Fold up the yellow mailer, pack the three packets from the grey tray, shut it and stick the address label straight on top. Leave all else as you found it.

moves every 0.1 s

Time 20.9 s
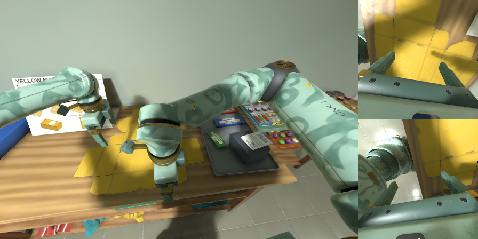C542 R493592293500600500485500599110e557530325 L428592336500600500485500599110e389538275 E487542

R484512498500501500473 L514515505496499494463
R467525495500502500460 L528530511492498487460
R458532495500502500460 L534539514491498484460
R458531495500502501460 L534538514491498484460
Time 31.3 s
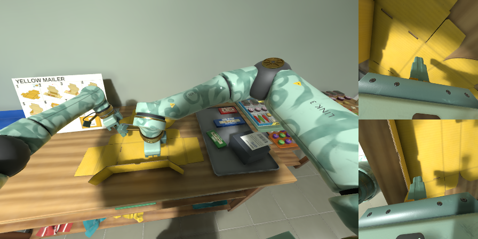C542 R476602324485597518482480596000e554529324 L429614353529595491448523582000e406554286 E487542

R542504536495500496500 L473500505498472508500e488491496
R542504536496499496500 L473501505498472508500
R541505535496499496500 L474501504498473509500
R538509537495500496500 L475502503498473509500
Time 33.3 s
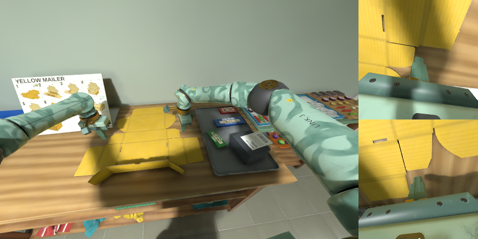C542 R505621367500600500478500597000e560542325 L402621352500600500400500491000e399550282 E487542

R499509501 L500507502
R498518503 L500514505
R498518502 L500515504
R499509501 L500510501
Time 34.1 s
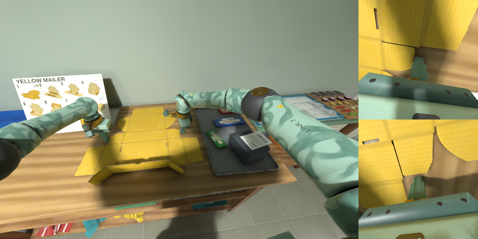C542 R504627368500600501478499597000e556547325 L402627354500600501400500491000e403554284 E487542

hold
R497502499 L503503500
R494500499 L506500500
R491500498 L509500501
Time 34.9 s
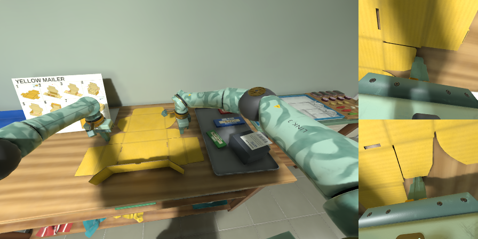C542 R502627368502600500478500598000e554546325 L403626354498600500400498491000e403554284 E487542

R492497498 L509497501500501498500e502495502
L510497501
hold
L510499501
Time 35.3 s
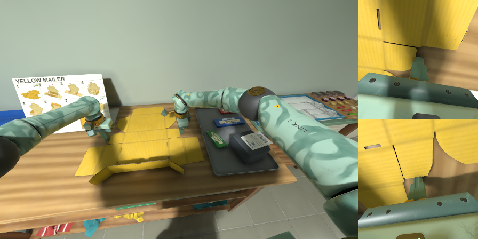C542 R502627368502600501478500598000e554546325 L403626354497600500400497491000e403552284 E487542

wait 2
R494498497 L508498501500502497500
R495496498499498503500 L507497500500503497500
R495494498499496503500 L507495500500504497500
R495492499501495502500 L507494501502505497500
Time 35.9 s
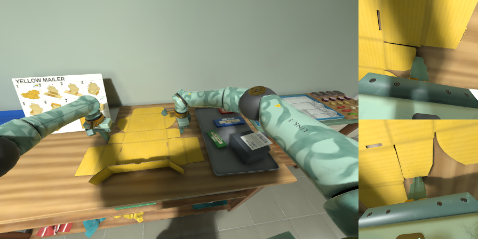C542 R502626368501600500476500597000e554546325 L403625354498600499400498494000e403552284 E487542

R495493499508494503500 L506494501508505498500
R495495499514494506500 L506496501515505498500
R495496498518495507500 L506496500519505498500
R495496499519495507500 L507496501520506497500
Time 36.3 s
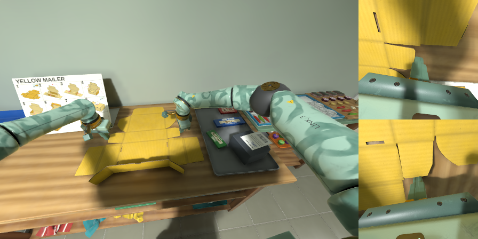C542 R502624368496598517470483594000e563542325 L403623355498599517400498500000e392550277 E487542

R494496499518495508500 L507496501520505497500
R494496499517497508500 L507497501519503497500
R494496498513501508500 L508497500515499496500
R493497497508505507500 L508497499510496495500
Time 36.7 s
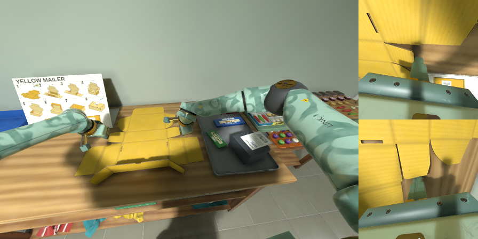C542 R502623369487591539470459586000e571541325 L404622355500591541400499502000e383551267 E487542

R493498497505507507500 L508498500507494494500
R494499497504507507500 L508499500506493494500
R494498497502507507500 L508499499504492493500
R494498497500507507500 L507499499502493493500
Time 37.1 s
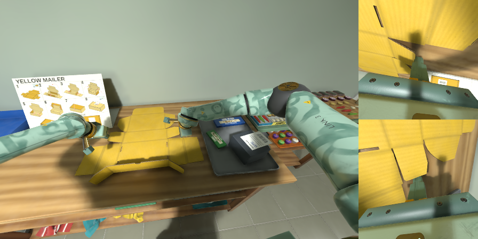C542 R501622368485587546484452586000e573543325 L405621355500587549401505491000e381552263 E487542

R494497497499507507500 L507498499500493493500
R494497497498507508500 L507498499500493492500
R493495497497506511500 L508495499500493488500
R491493497495505515500 L510493499499494484500
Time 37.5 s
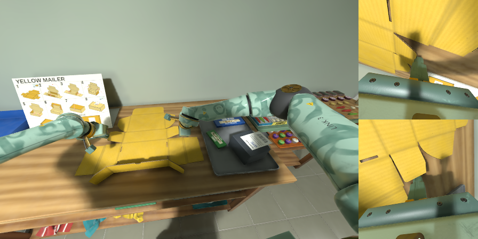C542 R501621368482587547497452588000e575545324 L405620355502587550403514481000e380552262 E487542

R488491496491501516500 L513492500495498482500
R487491497489497515500 L514491501493503483500
R488492498489494509500 L514492501492506488500
R490493499490492504500 L512493501491508493500
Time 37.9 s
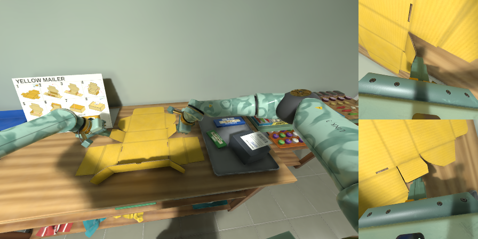C542 R496617367465587533505467594000e580547323 L410616355524587542409535479000e381552263 E487542

R490493498491491502500 L511494501491510496500
R491494498492491501500 L509494501492509497500
R494496499495494500500 L506496500495506498500
hold
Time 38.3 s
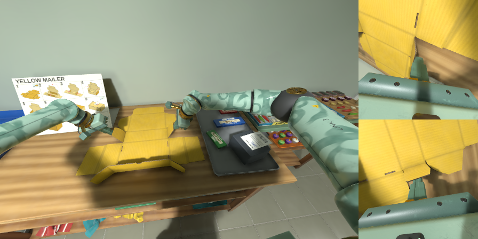C542 R492615366460590519495477597000e576546323 L414614356533590529409538486000e385552269 E487542

R500499499
hold
hold
hold
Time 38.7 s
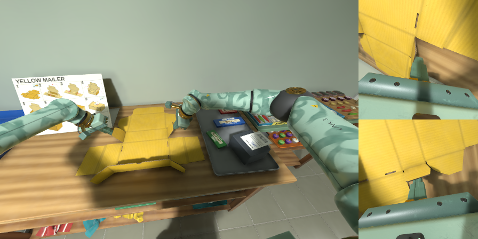C542 R492615366461590519494477597000e576546324 L414614356533590529409538486000e385552269 E487542

R501499499
R502499499
hold
hold
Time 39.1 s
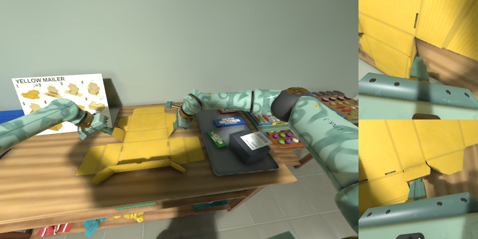C542 R493615366461590519494477597000e577546324 L414614356533590529409538486000e385552269 E487542

hold
R490497498493497499500 L510496501493503499500
R481494497486494498500 L520493502486505499500
R475494497484493498500 L526494504484506498500
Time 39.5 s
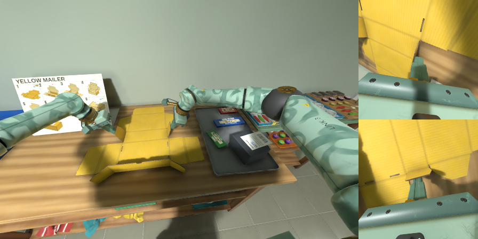C542 R489614366462592509490487599000e571546325 L417613356535592519408538485000e390551275 E487542

R475498496486494499500 L526498503487506498500
R475502495492497500500 L526502502492504499500e527498520
R476506495 L524506502
R478510496500500500500 L522511502
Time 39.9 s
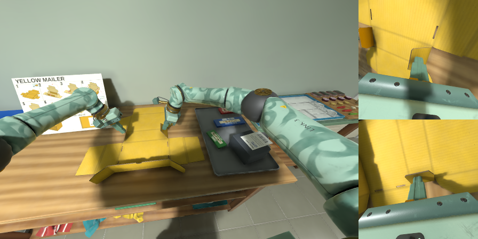C542 R478615363463593494485500599000e557548325 L429614358537593505408537486000e401550284 E487542

R480514497 L520514502
R483518498500500499500 L517518502
R487519498501500498500 L513519501500500502500
R492517498501500498500 L509517500
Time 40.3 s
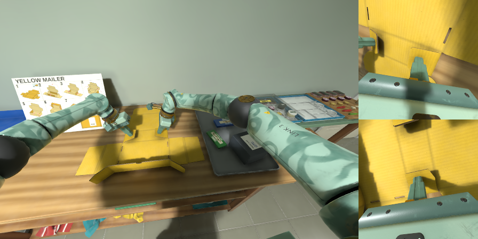C542 R471622362465593494484500599000e547552323 L435621359535593505408536486000e406554286 E487542

R495514499501500498500 L505514500500500502500
R498508499 L503508500
R500503499500500499500 L501501500500500501500
R503493499500500498500 L498491499499500502500
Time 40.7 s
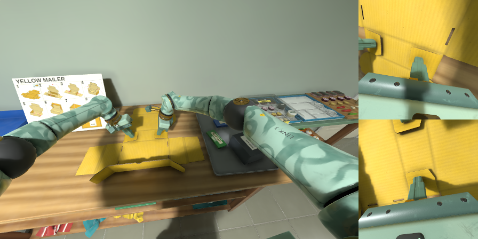C542 R471624363467594495485500599000e544553322 L436624359533594505407534486000e408556287 E487542

R508482500500500496500 L493480499499500504500
R516473502501500493500 L484473498500500507500
R523473502501500490500 L477474496499500510500
R527479503501500488500 L473480495498500512500
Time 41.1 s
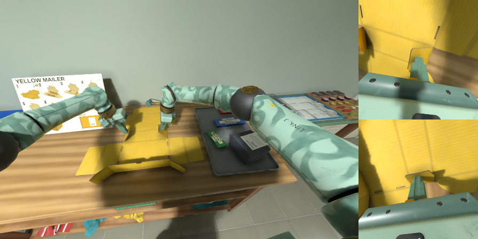C542 R478614364477597497485500599000e547545324 L429614358522597504404523485000e405549286 E487542

R527485504502499488510 L474484497498501513540
R521484506502491489507 L482481503495501514540
R512481507502482490514 L491474509493500515540
R502482506503477490500 L499480508494500511514
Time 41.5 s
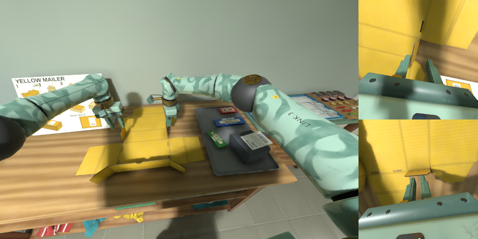C542 R485608367493600498468499595020e546538324 L422605360503600496401502484042e410543289 E487542

R495487504503477491500
R494493501502485494500
R497497500
hold
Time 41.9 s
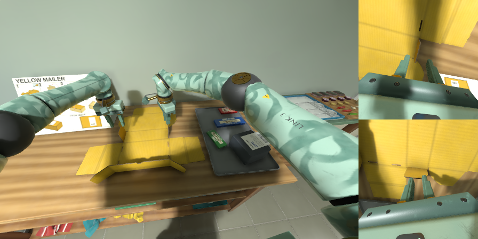C542 R484605367500600500452500588020e539536322 L422604360501600495401500484042e414542291 E487542

hold
hold
hold
hold
hold
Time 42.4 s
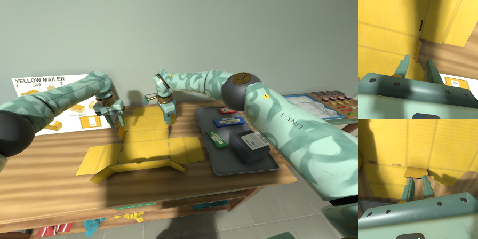C542 R483605367500600500452500588020e538536322 L422604360501600495401500484042e414542291 E487542

L500499499
hold
hold
L501499499
hold
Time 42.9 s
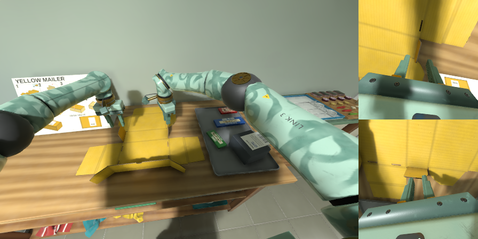C542 R483605367500600500452500588020e539536322 L422604360501600495401500484042e414542291 E487542

R500499499500499500503 L501502500500500500496
R500498498499492501500 L502520501
R501497496499485501500 L505537502500501500481
R501497496498482501500 L504531501
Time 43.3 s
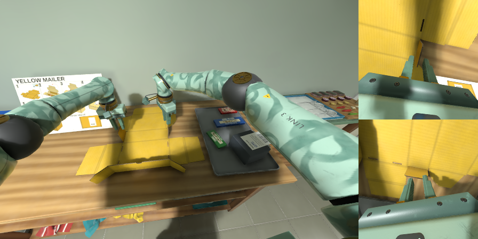C542 R484605367499600499443500582023e539535322 L423612360501600494401500485019e417547292 E487542

R501496496498482501505 L502511501501500500481
R501495495498482501500 L500500500
R501495495498481501500
R501496496498481501500 L501498499504500501500e486491496
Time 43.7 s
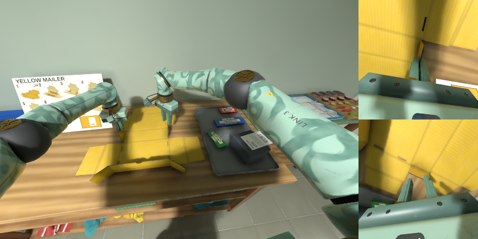C542 R484603365499600496423502564028e540534322 L423615361501600495401500485002e418548292 E487542

R501496496498482501505 L501496497508500502500
R500496495498482501500 L500495494512500502500
R500496495498482501503 L500494492515500501500
R501496496498482501500 L500493492518500502500
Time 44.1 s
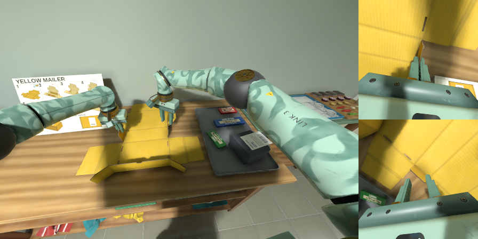C542 R484602364499600492409502541036e540534322 L424614359498599511401500485002e404543286 E487542

R501496496498481501500 L501493491519500502500
R501496496498481501500 L502494490519501502500
R500496495499482501505 L502496490519501502500
R500496495498482501500 L502497490519500503500
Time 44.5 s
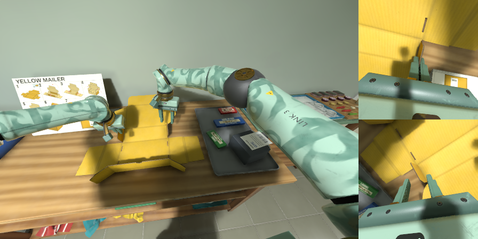C542 R484601362500599489401501515041e539533322 L424612355494593537401500485002e391540277 E487542

R501497495498481501503 L502497489519500503500
R501497496498481501500 L502497490519501502500
R501496496498483501500 L502498492517501502500
R500497497499490500500 L501499495511500501500e493505492
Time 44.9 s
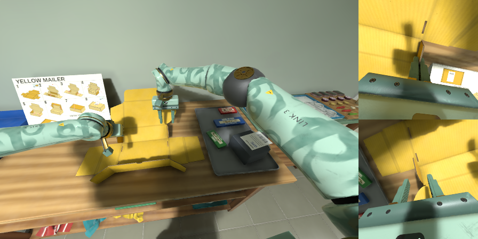C542 R485600360501599486401500488044e539532322 L425611351491580559401500485002e384542269 E487542

R500499499500496500500
L500499500
hold
R501501499500500500497
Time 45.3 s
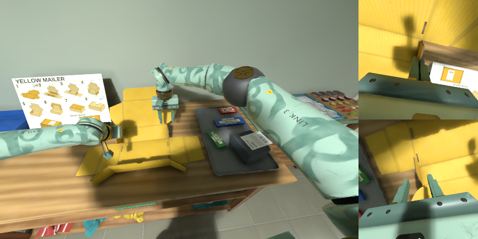C542 R485599360502599486401500485044e538532322 L425611351491578561401501485002e383542268 E487542

R501511499
R501523498500500500497
R500529498500499500500
R500527498500499500481
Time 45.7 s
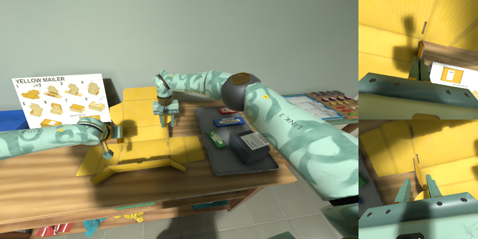C542 R485607360502599486401500484038e538537322 L425611351491579561401500485002e383542268 E487542

R500516498
R500506499500500500481
hold
hold
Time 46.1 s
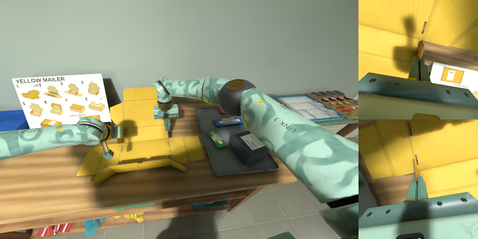C542 R484612359502599486401500483002e537540322 L425611351492579561401501485002e383542268 E487542

hold
L499499500501500501534
hold
hold
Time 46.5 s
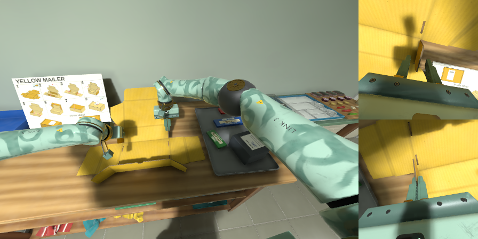C542 R485612359502599485401500484002e537540322 L425611351491578562401500485036e383542268 E487542

hold
L501496497
L502481485
R500499499502500500500 L501466473500502501495
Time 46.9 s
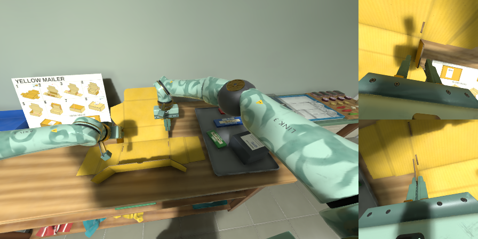C542 R485612359502599485401500484002e537540321 L426606347491578562401500485036e382540267 E487542

R501499497507500501500 L492467468498511504500
R501499495511500502500 L482478469496522507491
R501500493515500502500 L479486470494528508500
R501500491517500502500 L483490470494530508495
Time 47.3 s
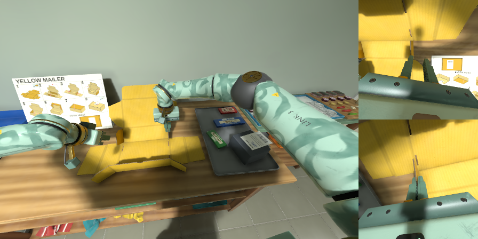C542 R485612357500600502401500484002e545536324 L419597334502581558402491516020e373534252 E487542

R502500490519499502500 L491495468494530509500
R502501490519500503500 L499499466494530509495
R501503490518500502500 L507503465493530509500
R501503490518500502500 L512507464493529509495e497496489
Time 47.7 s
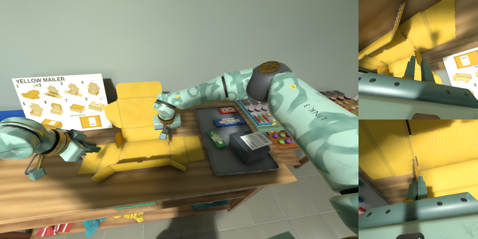C542 R486612353495596528401500484002e553530325 L420597320514587547420483557010e369533240 E487542

R501504490518500502500 L515510463493529509500
R502504491518500502500 L516510463494529508497
R502505491518500502500 L517510464494530508500
R501506491518500502500 L517510463493530509495
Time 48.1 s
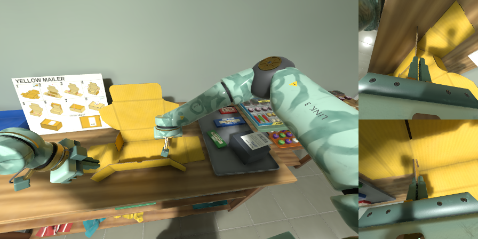C542 R487614349491585552401500483002e553528324 L427602305519593531453481586000e368533237 E487542

R501507492518500503500 L517510463493529509500
R501507493517500503500 L516509466494527508500
R500506496511500502500 L510506478496518505500
R499506499
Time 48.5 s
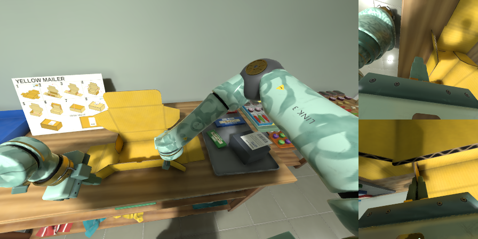C542 R487616347489573567401500483002e547528324 L432605294518597519484484597000e369532240 E487542

R500507500
R500509500
hold
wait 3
L499500502
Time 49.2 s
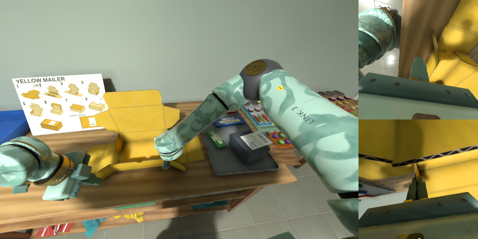C542 R487616348488573567401500483002e547529324 L432605294518597518484485597000e368533240 E487542

hold
hold
hold
R500507500 L496500503500501500500
R500505500 L493503506
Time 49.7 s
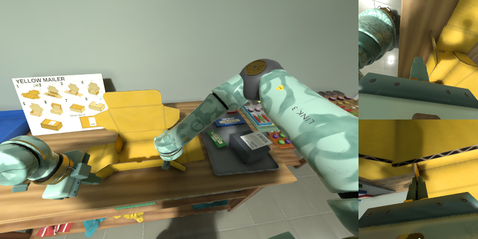C542 R487616347489573567401500483002e547529324 L431605295518597518484485598000e368533240 E487542

L494519506500501500500
L498536504e503512511
L500546503e505517515
L498544505500500500510e504517513
